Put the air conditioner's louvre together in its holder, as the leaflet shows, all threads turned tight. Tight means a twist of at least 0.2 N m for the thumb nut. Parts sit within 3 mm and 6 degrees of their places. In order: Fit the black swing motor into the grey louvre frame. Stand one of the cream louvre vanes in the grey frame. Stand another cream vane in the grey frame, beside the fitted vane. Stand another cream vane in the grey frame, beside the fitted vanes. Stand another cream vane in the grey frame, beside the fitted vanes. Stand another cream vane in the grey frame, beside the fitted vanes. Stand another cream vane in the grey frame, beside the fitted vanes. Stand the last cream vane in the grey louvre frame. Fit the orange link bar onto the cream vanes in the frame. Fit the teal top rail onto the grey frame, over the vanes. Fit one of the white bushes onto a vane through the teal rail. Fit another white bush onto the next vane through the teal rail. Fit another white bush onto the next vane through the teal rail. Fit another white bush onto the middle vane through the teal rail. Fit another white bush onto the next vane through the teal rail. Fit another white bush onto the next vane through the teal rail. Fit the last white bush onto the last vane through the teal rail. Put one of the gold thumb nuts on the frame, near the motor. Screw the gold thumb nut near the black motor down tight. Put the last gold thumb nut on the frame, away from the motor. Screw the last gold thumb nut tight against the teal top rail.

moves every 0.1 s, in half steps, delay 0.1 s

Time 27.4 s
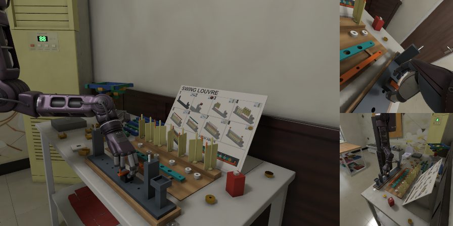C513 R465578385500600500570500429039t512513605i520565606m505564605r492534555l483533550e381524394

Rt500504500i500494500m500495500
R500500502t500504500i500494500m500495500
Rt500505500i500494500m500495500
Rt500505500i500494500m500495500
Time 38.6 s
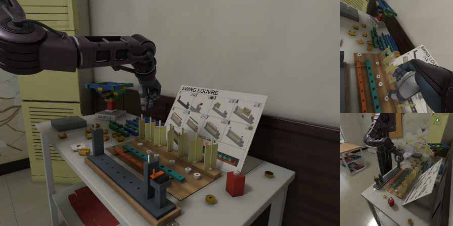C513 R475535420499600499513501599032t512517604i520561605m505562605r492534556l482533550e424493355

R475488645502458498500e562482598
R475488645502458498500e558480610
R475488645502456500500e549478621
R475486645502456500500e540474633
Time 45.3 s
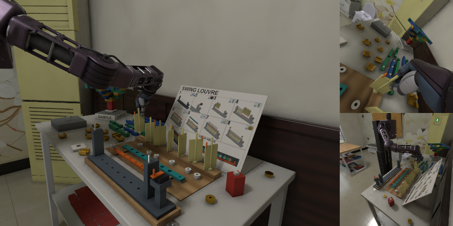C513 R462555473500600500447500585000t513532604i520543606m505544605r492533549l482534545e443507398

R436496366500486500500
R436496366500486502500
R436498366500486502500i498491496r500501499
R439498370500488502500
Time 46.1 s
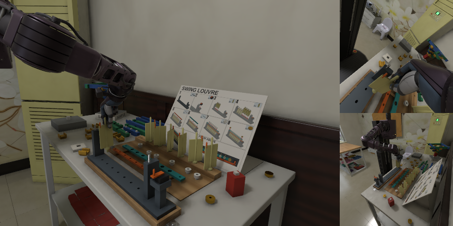C513 R440554423501600500433501575000t513532604i521542605m505545605r492535547l482535543e436491349

R495508490
hold
R498504502500498500500
hold
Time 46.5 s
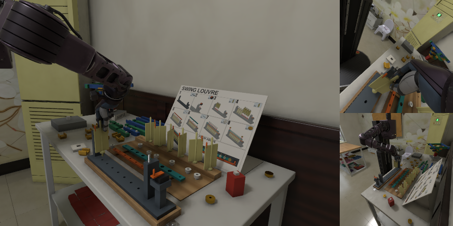C513 R438556419500600500433500574000t513532604i521542605m505545605r492535547l482535543e435489346

hold
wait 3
R500500502502508502500
R502500502508522506500
R502502502510526509500
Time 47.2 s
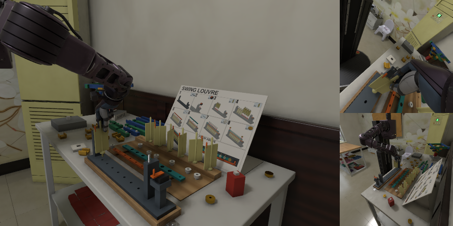C513 R438556420500600500433500574000t513532604i521542605m505545605r492535547l482535543e435489346

R500506502508516504500
R498510502
R498512502
R498512502
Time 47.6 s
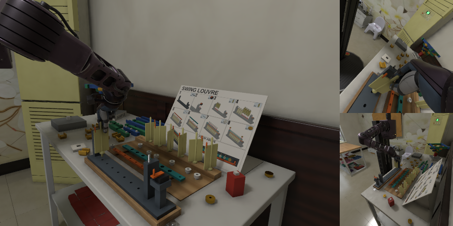C513 R439557420496600506443493582000t513532604i521542605m505545605r492535547l482535543e434487345

R498512502
R498512502
R498512502
R498512502
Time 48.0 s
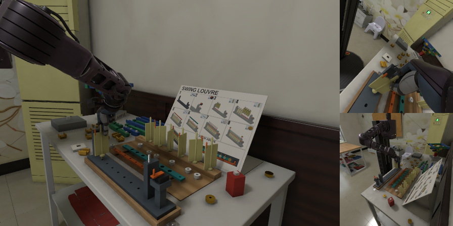C513 R439560420497600506442493581000t513532604i521542605m505545605r492535547l482535543e433489345

R500512502
R500510502
R498510500
R498508500
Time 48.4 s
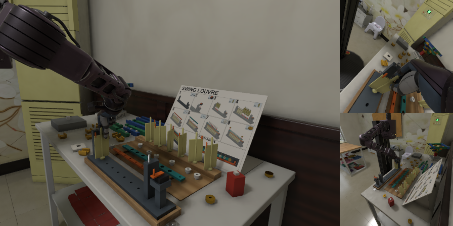C513 R439562420496600506442493582000t513532604i521542605m505545605r492535547l482535543e433491346

R498506502
hold
hold
hold
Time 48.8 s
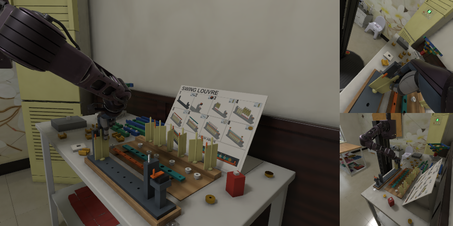C513 R439563420496600506442493581000t513532604i521542605m505545605r492535547l482535543e433492346

Rt501508498i498496499m500496498
Rt500500501i500499500m500499500
Rt500498500i500502500m500502500
Rt500496500i501505500m500504500
Rt500495499i501512500m500507499r500500501l500500501
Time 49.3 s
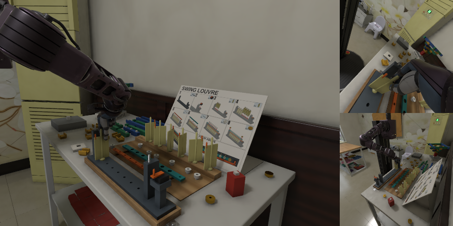C513 R439563420497600506442493581002t512530605i521543606m505545606r492535547l482535543e433492346

Rt500495499i501513499m500506500r500499503l500499503
Rt500499500i500510500r500499506
Ri499502499l501498504
Rl500500503
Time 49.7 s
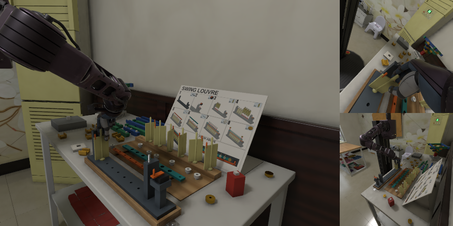C513 R439563420497600506442493581015t512525604i521554605m505552605r492534550l482534545e433492346

Rm501500500r500500502
Rr500500502l500500501
Rl501499502
R498496500r500500502
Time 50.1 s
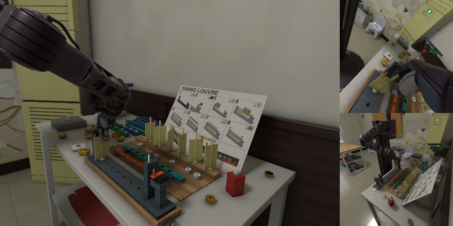C513 R439563420497600506442493581014t512526605i520553605m505552605r492534554l482534548e433492346

R498490500
R498482502
R498476502
R502466506500508500500
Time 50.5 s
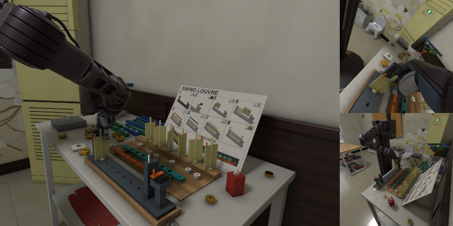C513 R439562420497600506442493582014t512526605i520553605m506552605r492534556l482533550e433491345

R509456515498520502500
R518460529498542502500
R531472544496568502500
R539486554494584504500
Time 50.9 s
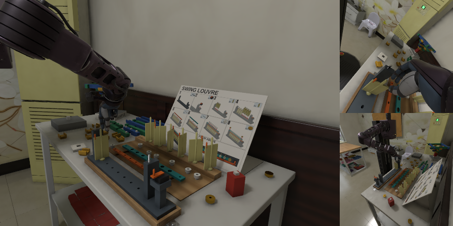C513 R441554422497600505454494589014t512526605i520553605m506552605r492534556l482533550e434486344

R539492558496588504500
R537496560496588502500
R540496562496592500500
R544494565496598500500
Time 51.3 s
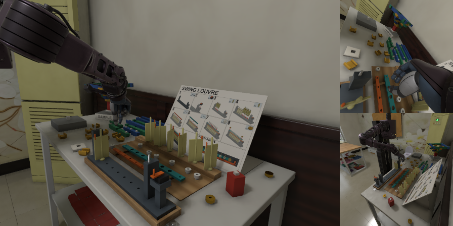C513 R448553433497600503510498600014t512526605i520553605m506552605r492534556l482533550e435490347

R546494565498602500500
R545494561498594500500
R535496548498574498500
R524498535496556498500
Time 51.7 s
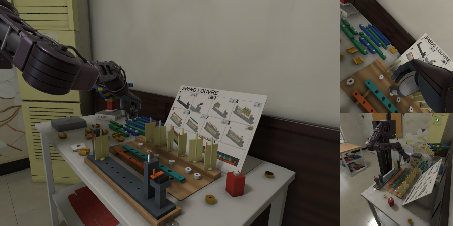C513 R457551445497600503568500574014t512526605i520553605m506552605r492534556l482533550e435506359

R516498527496544498500e507526556
R514498529498540500500e527490554
R514498531498540500500e557438551
R516498529498540500500e571400558
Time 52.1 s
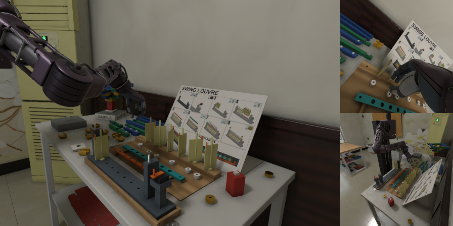C513 R461551451499600502588500547014t512526605i520553605m506552605r492534556l482533550e436512371

R519498523498542500500e568384564
R519498521498542500500e554388573
R519496521498540500500e537404578
R522496529498550500500e522414599
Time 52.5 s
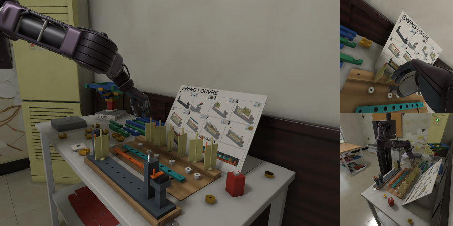C513 R465551457499600501598501521014t512526605i520553605m506552605r492534556l482533550e449492384

R530498540496566500500e508414631
R532500542496568498500e494434630
R524502533498552498500e486466595
R511508519500530498500e489492551
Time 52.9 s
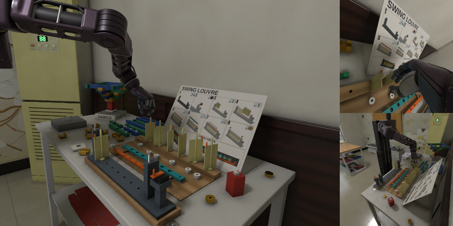C513 R471551463499600500598501482014t512526605i520553605m506552605r492534556l482533550e451476407

R502510504e495498524
R498508500500502500500e497496512
Re497488510
hold
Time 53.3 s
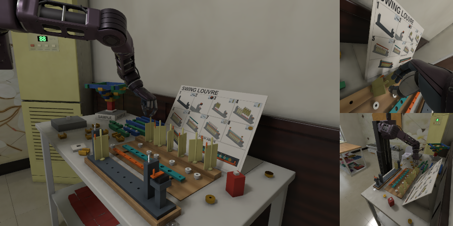C513 R473553465500600500595500468014t512526605i520553605m506552605r492534556l482533550e450475414

hold
Re500492504
hold
Re497484510
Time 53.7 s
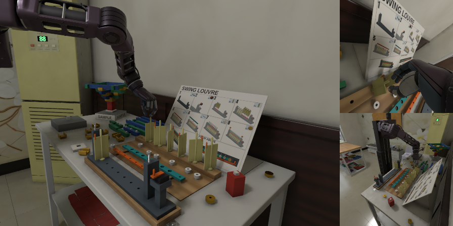C513 R473553466500600500595500469014t512526605i520553605m506552605r492534556l482533550e449473415

hold
hold
hold
hold
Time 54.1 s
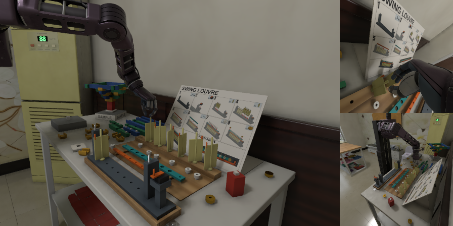C513 R473553466500600500595500469014t512526605i520553605m506552605r492534556l482533550e449471417

R496520500t500494500i500506500m500506500
R494542502
R494556502
R496552500
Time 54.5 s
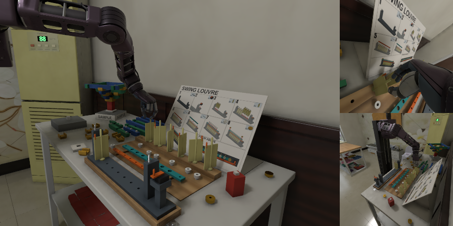C513 R472557466500600500595500469022t512522605i520557605m506556605r492534556l482533550e449474418

R498534500
hold
R498500500
hold
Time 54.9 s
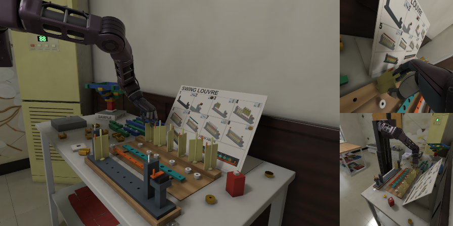C513 R472564466500600500595500469025t512520605i520559605m506558605r492534556l482533550e447479419

hold
Rt500506500i499496500m500495500
R500498498
Rt500506500i500496500m500495500
R500498496t500505500i500496500m500495500
